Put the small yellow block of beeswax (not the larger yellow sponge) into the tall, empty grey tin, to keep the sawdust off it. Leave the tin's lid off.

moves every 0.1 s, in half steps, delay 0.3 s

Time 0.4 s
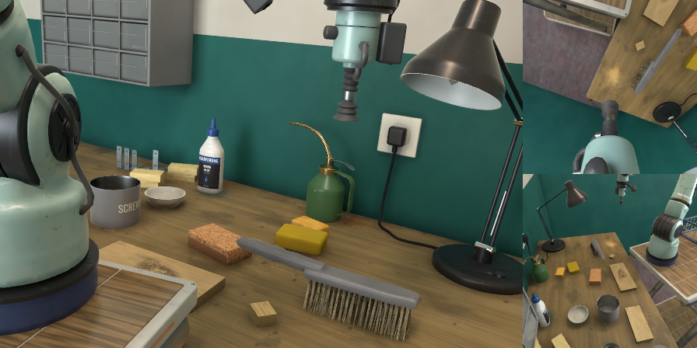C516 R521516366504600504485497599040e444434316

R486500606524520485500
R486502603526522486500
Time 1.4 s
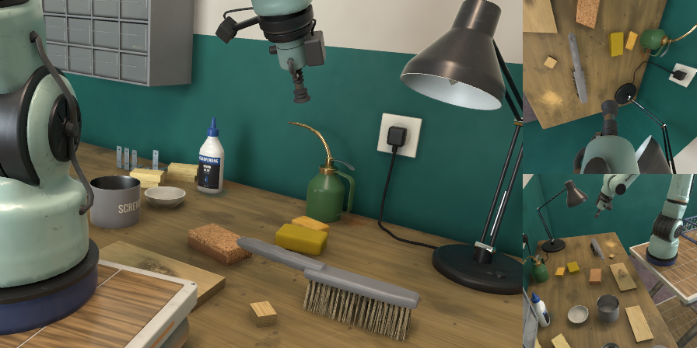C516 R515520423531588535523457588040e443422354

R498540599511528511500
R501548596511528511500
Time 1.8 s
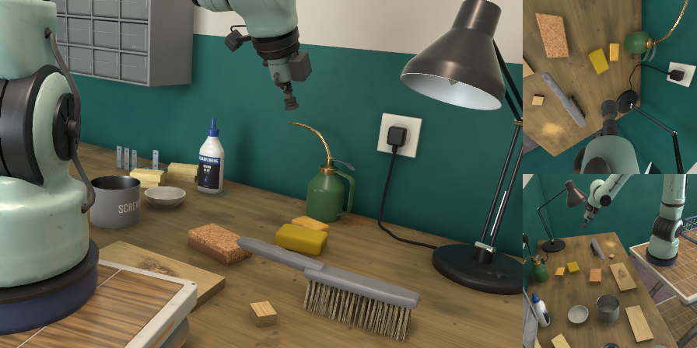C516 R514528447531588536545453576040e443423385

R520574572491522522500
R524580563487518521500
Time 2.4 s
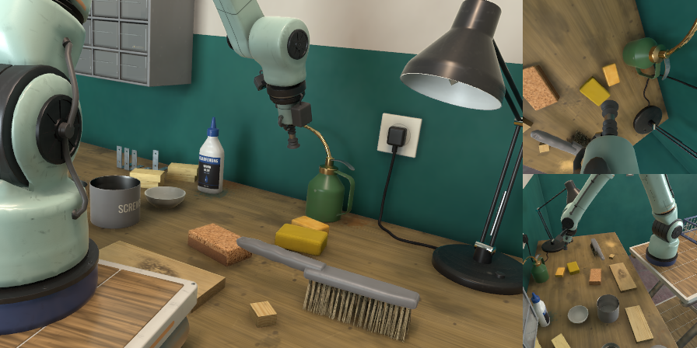C516 R521553472519596521572472564040e456440424

R537574512481500518500
R528558506483500514500e543566542
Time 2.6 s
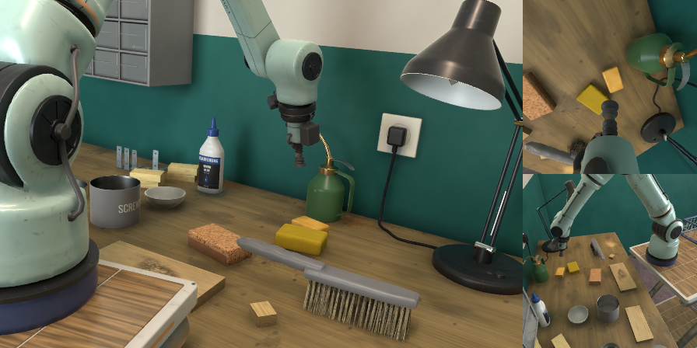C516 R525563476512598513575483564040e463449433

R520538503489500508500e526548530
R511520500496500504500e515526513
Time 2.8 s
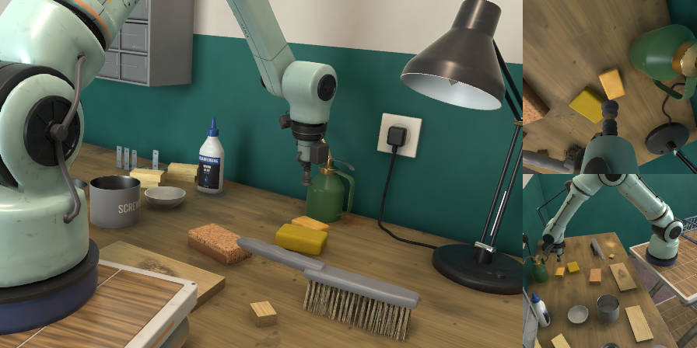C516 R530572478504600505576493564040e471458439

R504508499
hold
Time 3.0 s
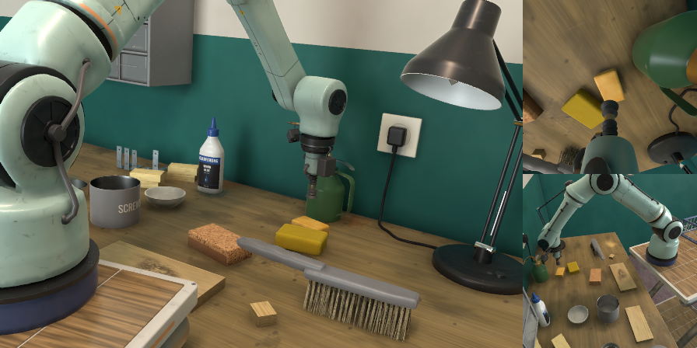C516 R532577478501600501576499565040e473461441

hold
hold
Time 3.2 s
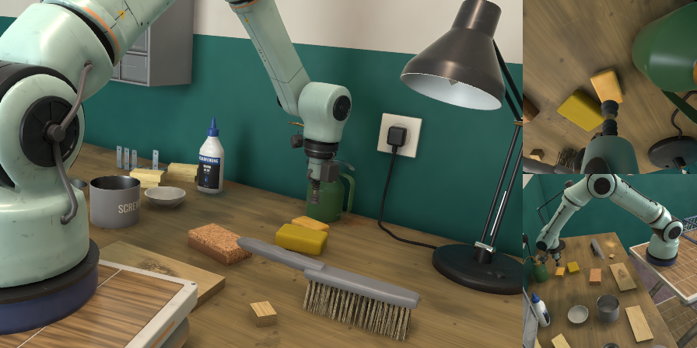C516 R533578478500600500576500564040e475465443

hold
R499496499
R497494497
hold
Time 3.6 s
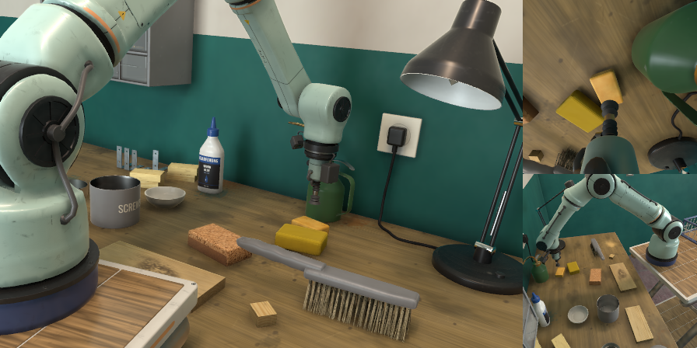C516 R533579478500600500576500565040e475465443

hold
R497500497500500500460
R494514497
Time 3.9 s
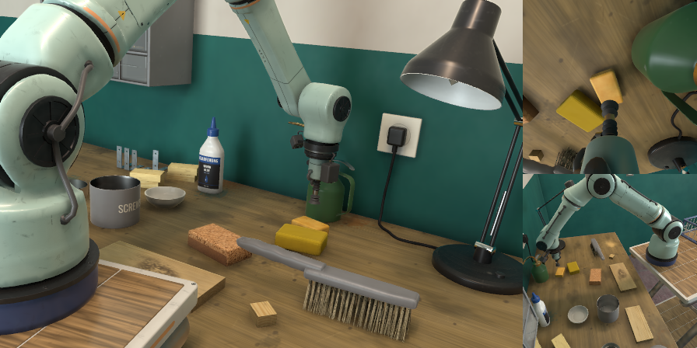C516 R533578478500600500576500565040e475464443

R492532497
R494540497
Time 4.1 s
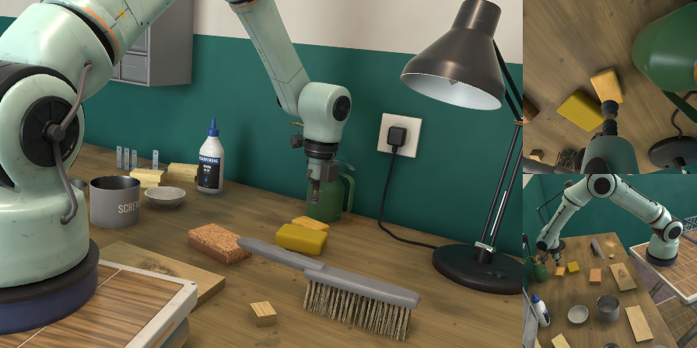C516 R533578478500600500576500565040e475464443

R497538497
R499528499
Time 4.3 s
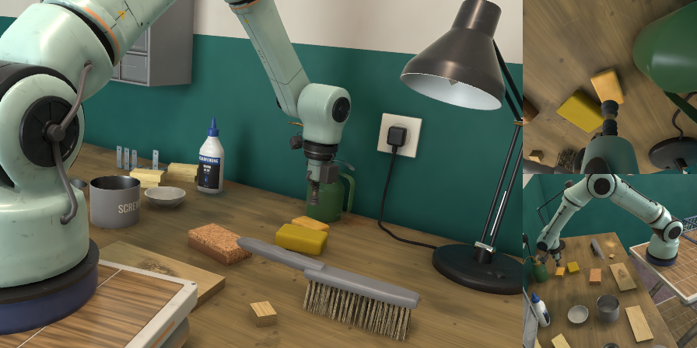C516 R532581478500600500576500565000e475466444

R499518499
hold
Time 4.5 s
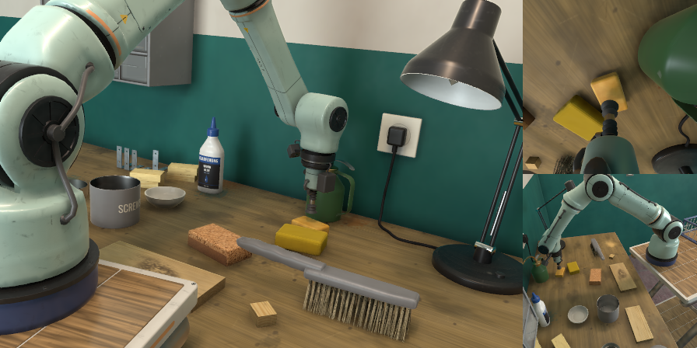C516 R532584478500600500576500565000e476468444

hold
R499500499
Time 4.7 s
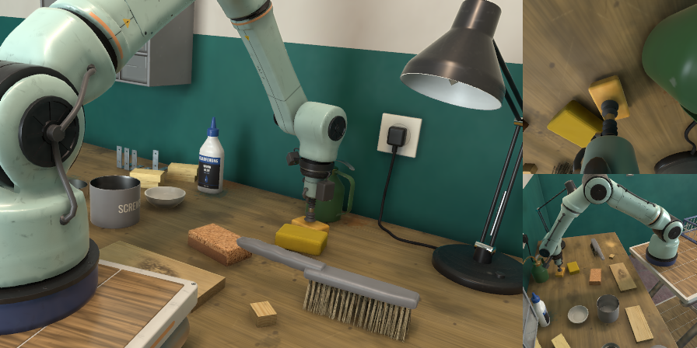C516 R532588478500600500576500565000e477470446

hold
R499496499
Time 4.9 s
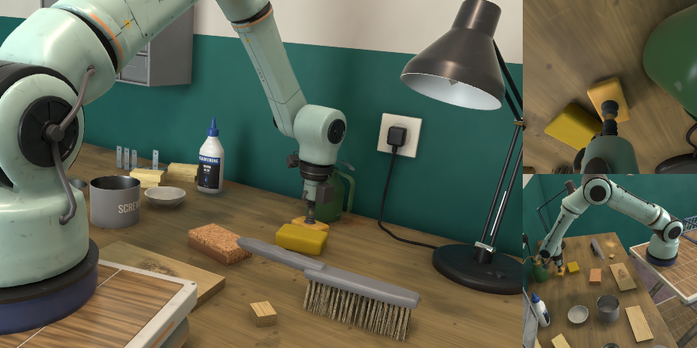C516 R532589478500600500576500565000e477471446

R497480497
R493458498
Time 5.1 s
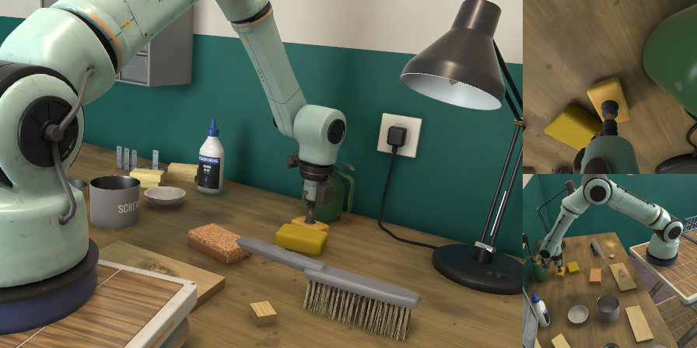C516 R532589478500600500576500565000e477471446

R480438500
R465426498
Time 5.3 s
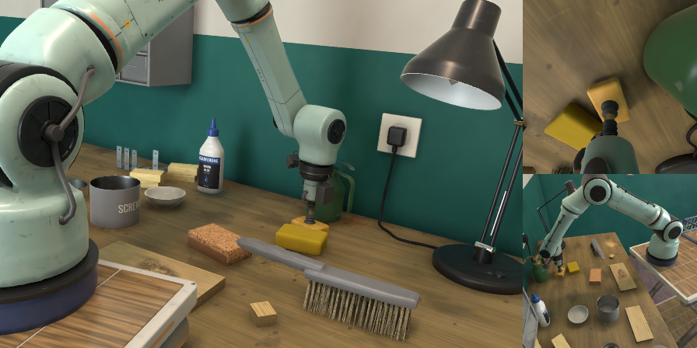C516 R532589478500600500576500565000e477471446

R441428496
R421436496e431444478
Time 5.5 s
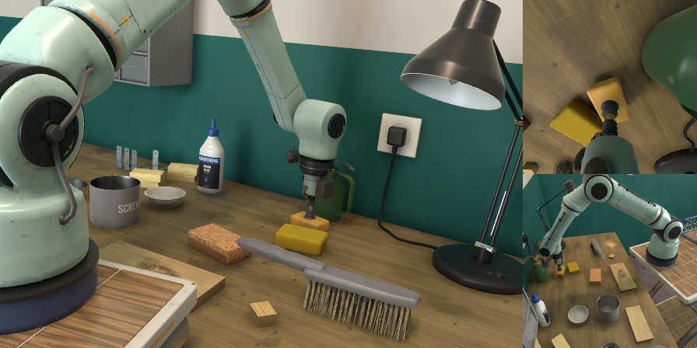C516 R531585478500600500576500565000e476468444

R408448497
R401460496
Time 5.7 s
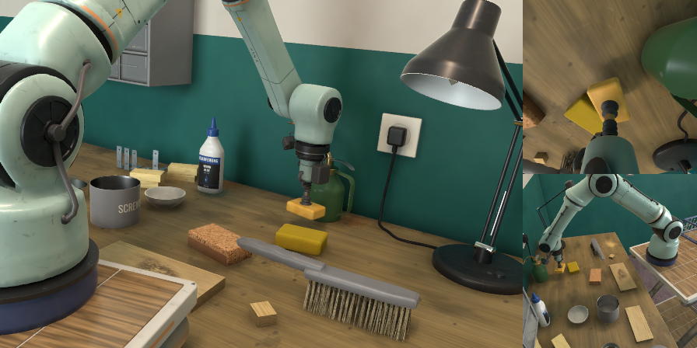C516 R528577478500600500576500565000e472462442

R398470496
R398476496
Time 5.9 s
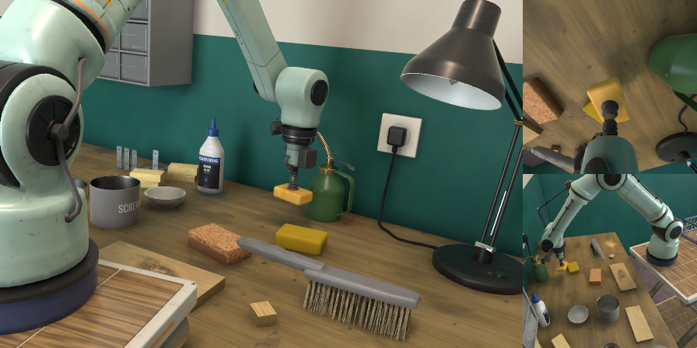C516 R516569477500600501576500565000e460452438

R395482496
R394486497
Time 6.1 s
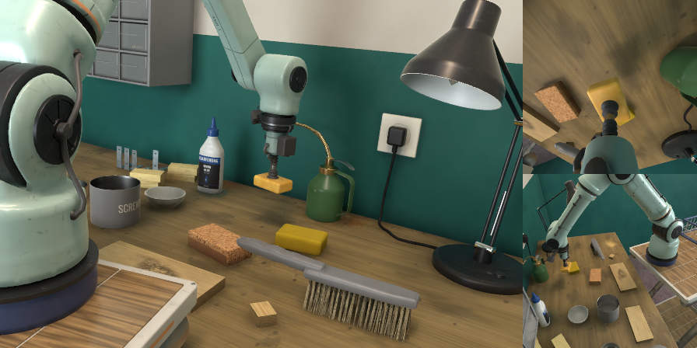C516 R505565477500600500576500564000e452448435

R394488497e432480479
R395492496
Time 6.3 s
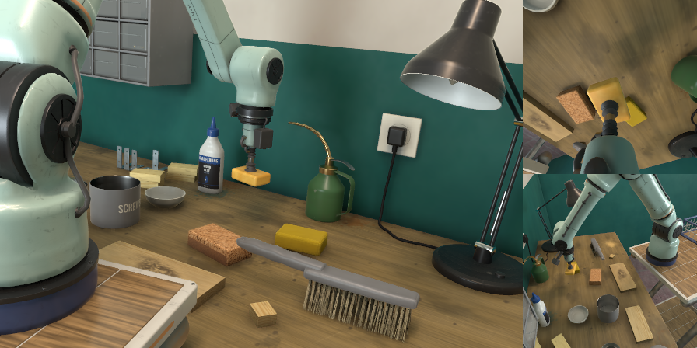C516 R494563476500600500576500564000e445444432

R395494496
R395496496
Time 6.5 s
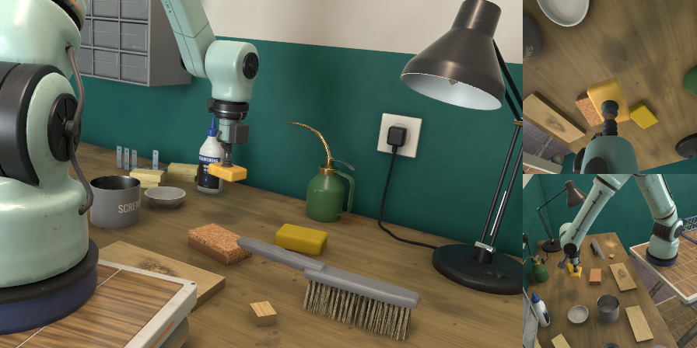C516 R482562476500600500576500565000e438442430

R395498496
R395502496
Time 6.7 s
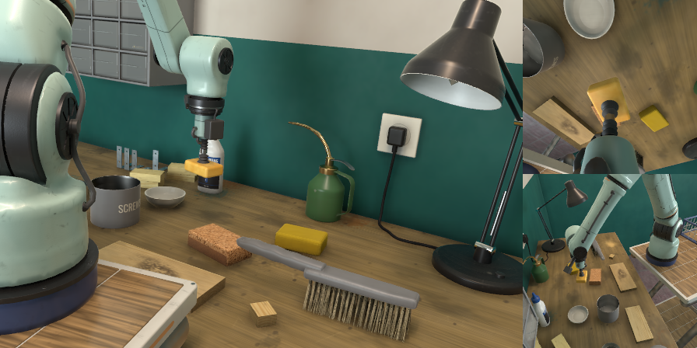C516 R473561476500600500576500565000e434441428

R401506496
R414508494
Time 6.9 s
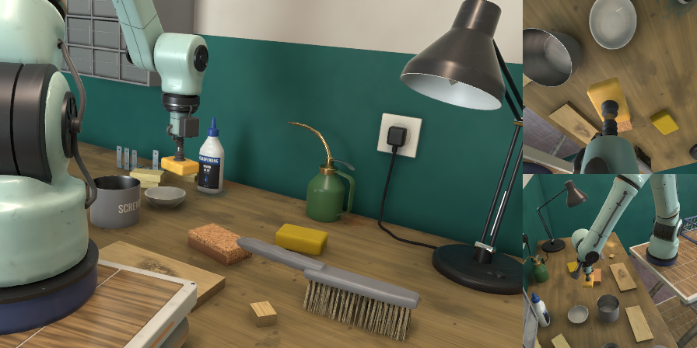C516 R461561476500600500576500564000e428440426

R434510498
R453514498e469510502
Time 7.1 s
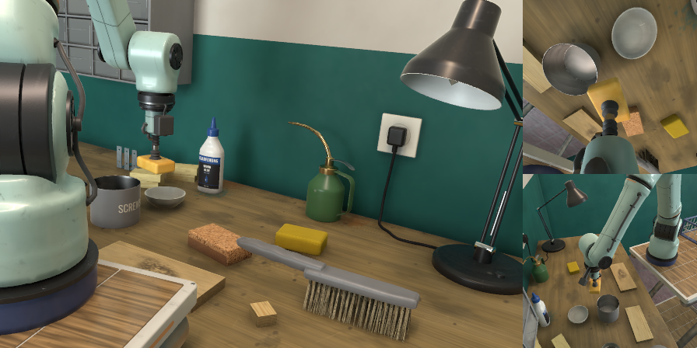C516 R447561475500600500576500565000e419439423

R476512498
R490506498
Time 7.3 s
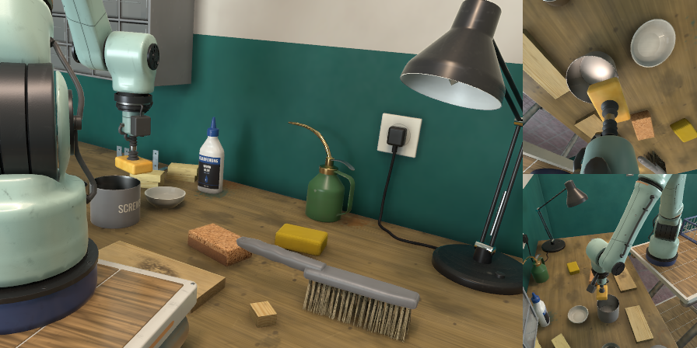C516 R438563475500600500576500565000e415439422

hold
hold
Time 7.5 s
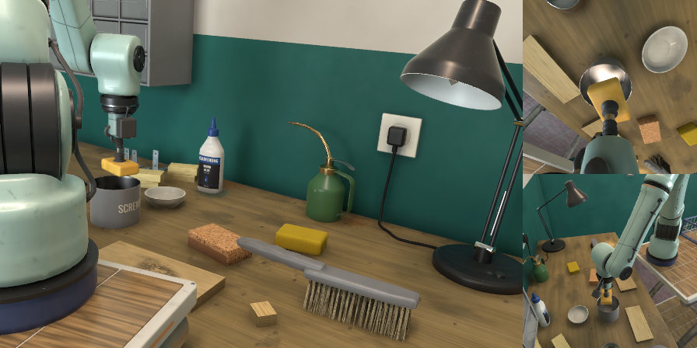C516 R434564475500600500576500564000e414440422

hold
hold
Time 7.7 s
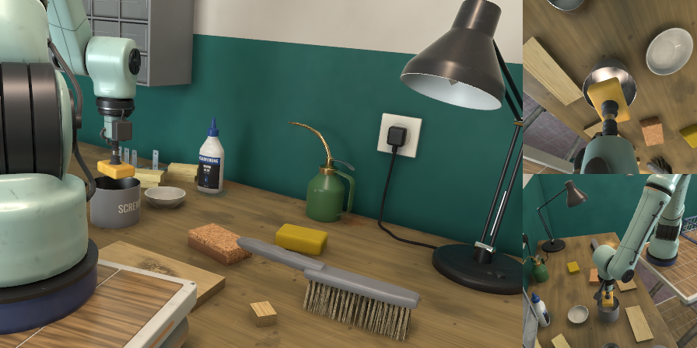C516 R433565475500600500576500565000e413441423

hold
R501498499
R504500499
R501500499
hold
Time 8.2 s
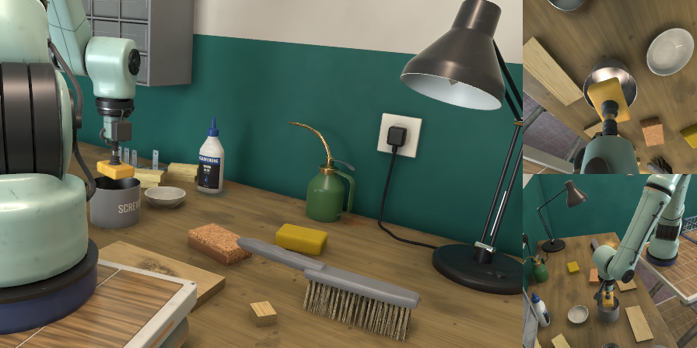C516 R433565475500600500576500565000e413441423

hold
R500506497
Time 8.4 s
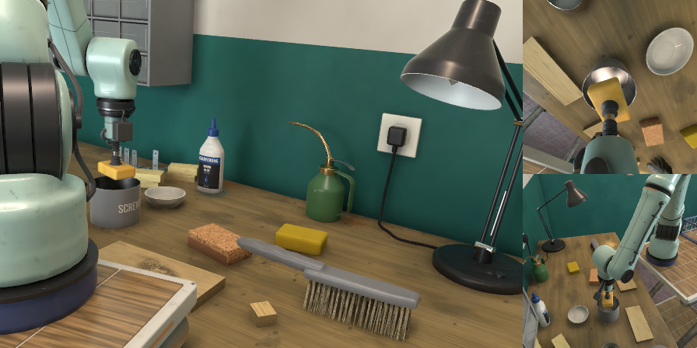C516 R434565475500600500576500564000e413441423

R499518499
R499530499
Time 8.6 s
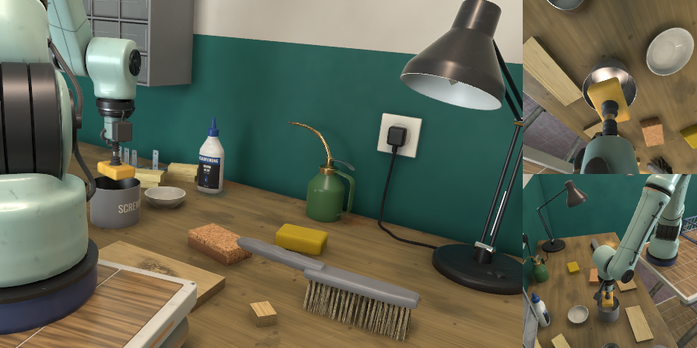C516 R433565475500600500576500565000e413441423

R499538499
R500550497
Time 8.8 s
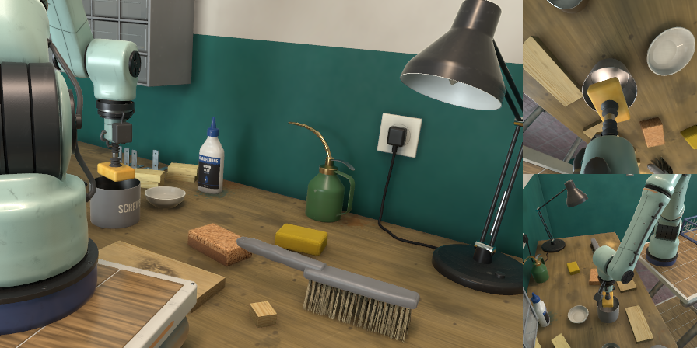C516 R433567475500600500576500564000e413442425

R500560497
R500560500
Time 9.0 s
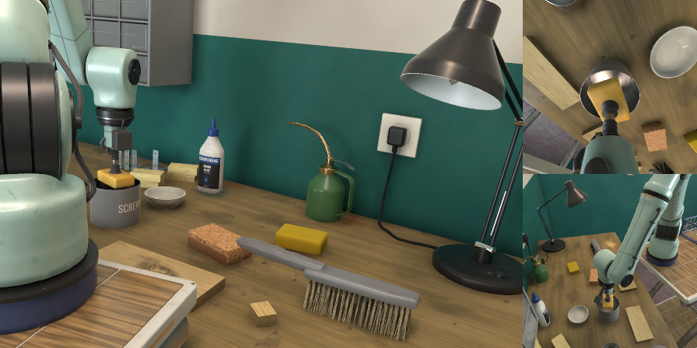C516 R433571475500600500576500565000e412443426

R500554500
R500538497
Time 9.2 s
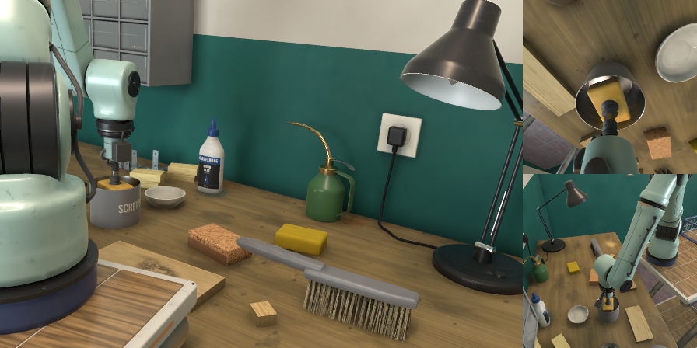C516 R433579475500600500576500565000e412449433

R500522497
R499510499
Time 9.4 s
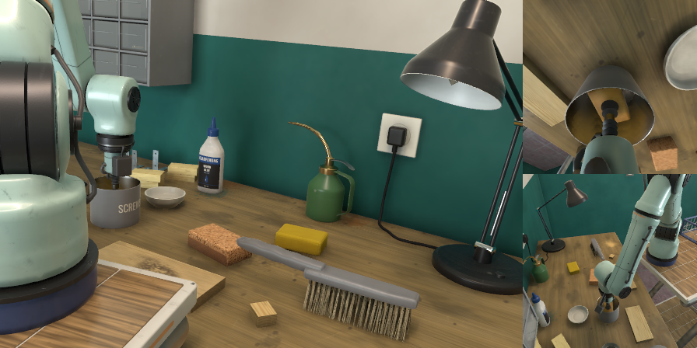C516 R433585475500600500576500565000e413453438

hold
hold
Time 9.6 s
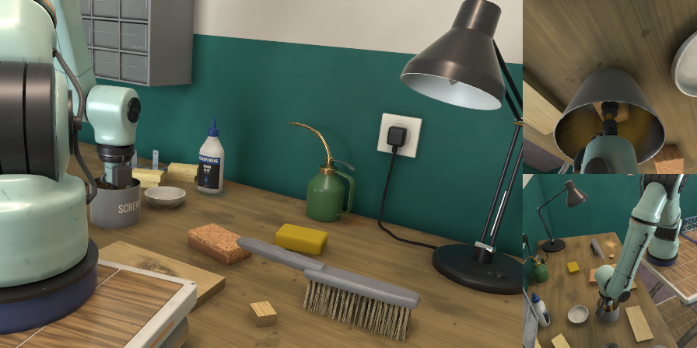C516 R433588475500600500576500564000e413455439

R500502497499500499530
hold
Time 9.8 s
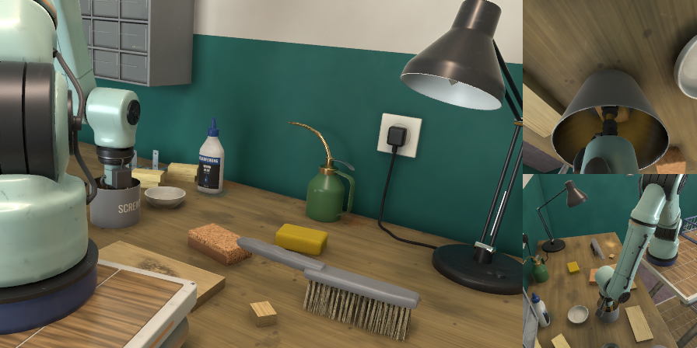C516 R433588475500600500576500565000e413455440

hold
hold
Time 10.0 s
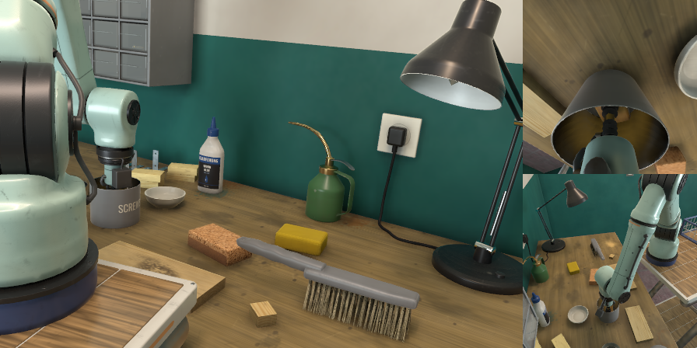C516 R433588475500600500576500565000e413455440

R501498499
R501480499
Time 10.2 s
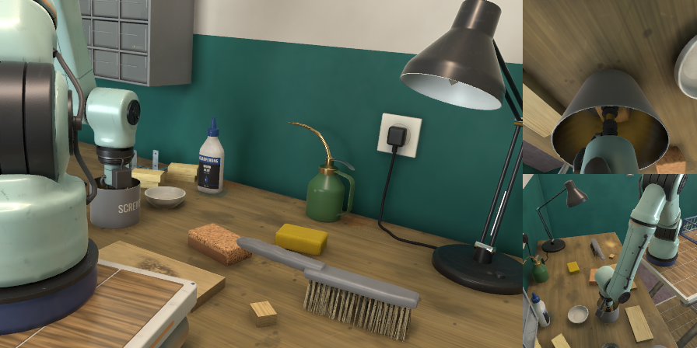C516 R433588475500600500576500565040e413455440

R500458497
R499436496
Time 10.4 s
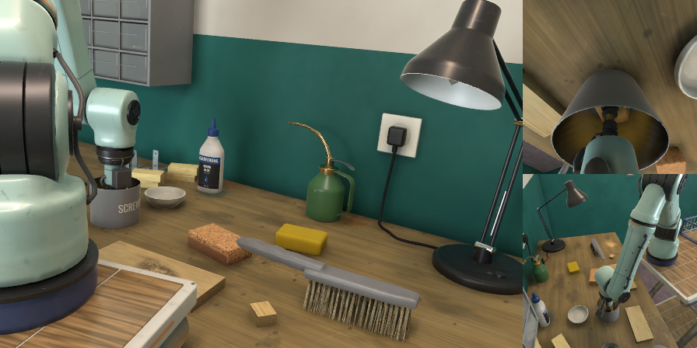C516 R433588475499600500576500565040e413455440

R500420497
R500410497503500500500e498446432
